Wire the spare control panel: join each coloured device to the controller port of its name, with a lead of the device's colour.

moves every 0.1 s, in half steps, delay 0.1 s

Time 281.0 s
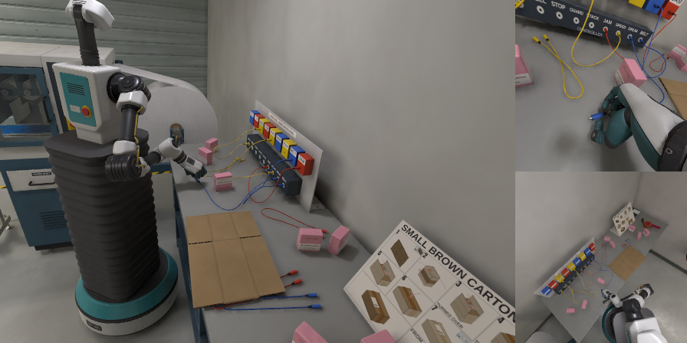C529 R438686565501595531600501494013t517527606i517567607m507543574r490540566l479539560e390630475

hold
hold
R504516501500490500500
R510532497500482500500
R512536497498486499500
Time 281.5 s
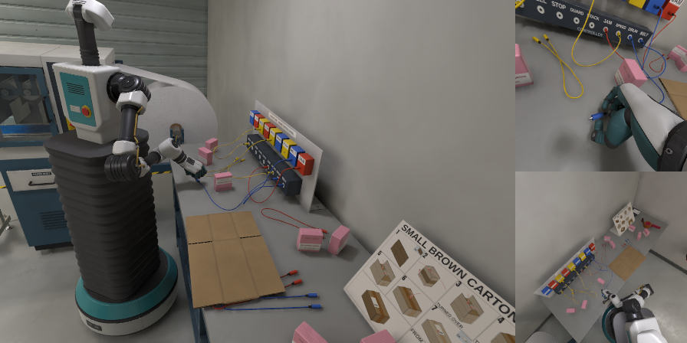C529 R438687565501595531600500496013t517527606i517567607m507543574r490540566l479539560e391630474

R509526502
R505520504
R502516504
R502510504
R502506504
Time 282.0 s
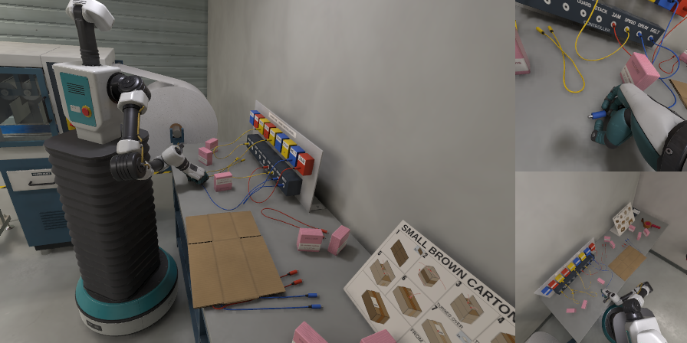C529 R440695564500595531600500502013t517527606i517567607m507543574r490540566l479539560e395629474

hold
hold
Rt500504501i501496501
hold
Ri501495501
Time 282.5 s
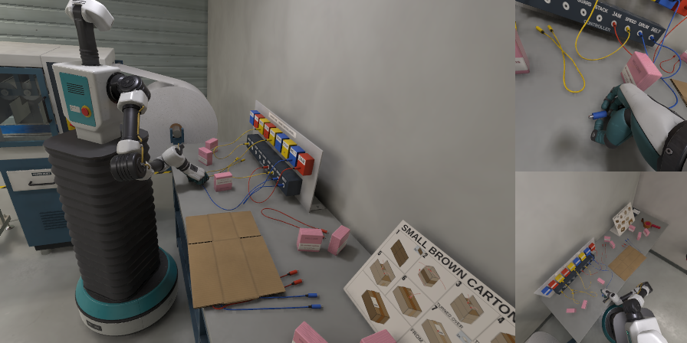C529 R441695565499595531600500502010t518528606i518565608m507543574r490540566l479539560e395629474

Rt499503500i500495500
Ri500495500
Rt499502500i500495500
Ri500499500
Rt501509496i502491495m500500499r500500499l500500499
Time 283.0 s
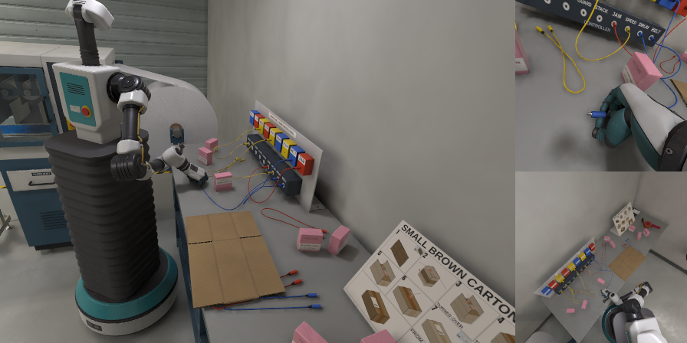C529 R441695565500595531600500502004t518531606i518558608m507543574r490540566l479539560e395629474

Rt502520489i504482487m500500497r500500497l500500497
Rt504526483i506477481l501500497
Rt503525484i505479484m500500497r500500497
Rt503526483i505477483m500500497r500500497l501501497
Rm500500497
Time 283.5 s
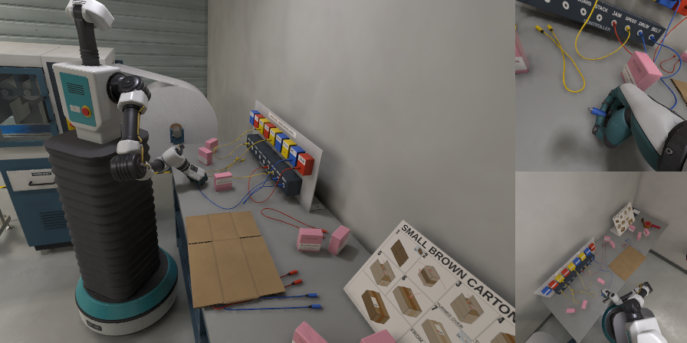C529 R441696564500595531600500502000t519535605i519556606m507543570r491540563l479539557e395629474

R499500502m500500497r500500497l500500498
Rm500500497r499500497l500500498
hold
Ri505476482m500500498l501498501
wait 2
Rl501500500
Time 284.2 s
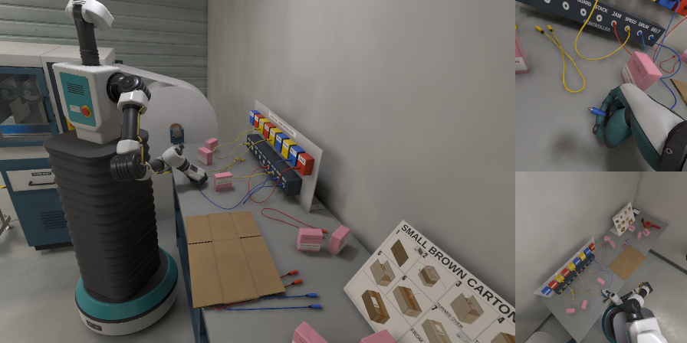C529 R441696564500595531600500502000t519536605i519556606m507543565r490540559l479538554e395629474

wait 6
R502490504494502488500
R503476502485502473500
R507456495477506462500
R509440482471508457500
R516424464469510455500
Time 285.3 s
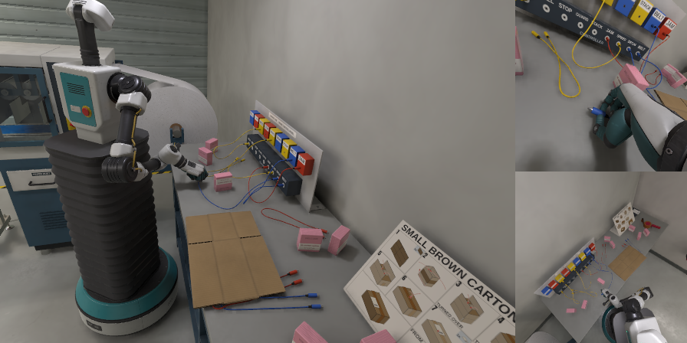C529 R443690563519596520598480501000t519536605i519557607m507543565r490540559l479538554e385635478

R522414449468512457500
R527408443471512459500
R529406444474510459500
R526404444472510458500
R522404449471512457500
